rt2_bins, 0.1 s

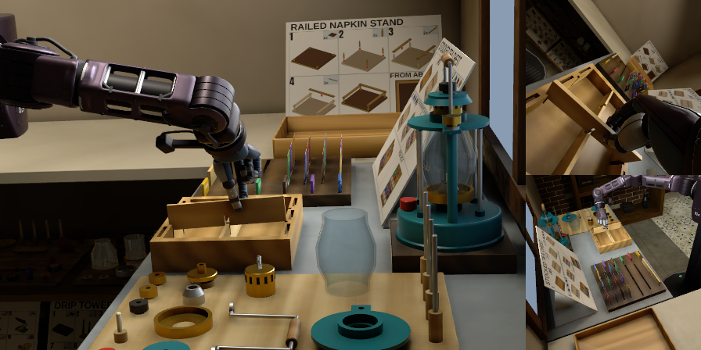R 492 -412 902, 14 2 -99, 25 97 6, 2, tips 13 31 104, 20 45 105, 5 46 105, -8 36 47, -18 35 43. Base. Camera 402 -1701 1263, 10 97 -24, 99 -12 -6

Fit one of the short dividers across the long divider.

0 128 127 127 128 129 128 255 128 128 128 128 128 128 128 128 128 128 128 128 128 128 128 128 128 128
